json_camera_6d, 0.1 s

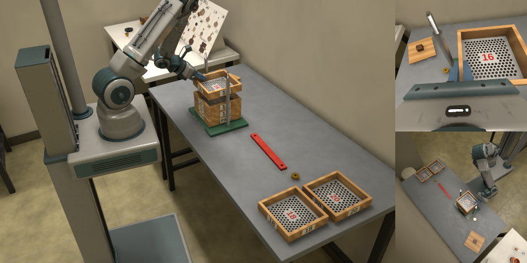R 24 -245 1619, 76 26 60, 41 52 -75, 10. Base. Camera 950, -5 -81 -59
{"arm": {"position": [0.024, -0.245, 1.619], "rotation": [0.509, -0.812, -0.285, 0.412, 0.521, -0.748], "gripper": 0.010}, "base": [0.000, 0.000, 0.000]}

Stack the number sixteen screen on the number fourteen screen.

{"arm": {"position": [0.025, -0.230, 1.629], "rotation": [0.512, -0.811, -0.283, 0.404, 0.518, -0.754], "gripper": 0.000}, "base": [0.000, 0.000, 0.000]}
